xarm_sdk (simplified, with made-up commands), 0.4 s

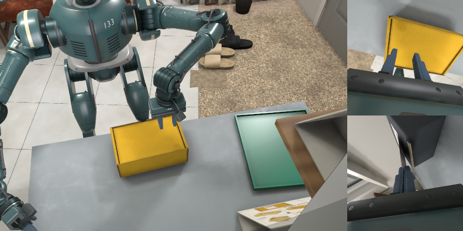R 751 -263 853, 79 55 -27, -34 2 -94, 0. L 492 180 934, 0 -1 -100, 0 -100 1, 35. Base. Camera 1142 35 1824, -60 15 -79, 26 97 -1
right.set_servo_cartesian([751.0, -263.2, 853.0, -106.1, 11.9, -58.5])
right.set_gripper_position(2)
left.set_servo_cartesian([492.0, 180.3, 933.9, 179.6, 0.1, 0.2])
left.set_gripper_position(272)
base.move(0.0, 0.0, 0.0)

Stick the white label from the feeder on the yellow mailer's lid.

right.set_servo_cartesian([751.5, -261.5, 898.9, -97.7, 12.1, -56.7])
right.set_gripper_position(0)
left.set_servo_cartesian([492.1, 180.3, 933.8, 179.6, 0.1, 0.2])
base.move(0.0, 0.1, 0.0)
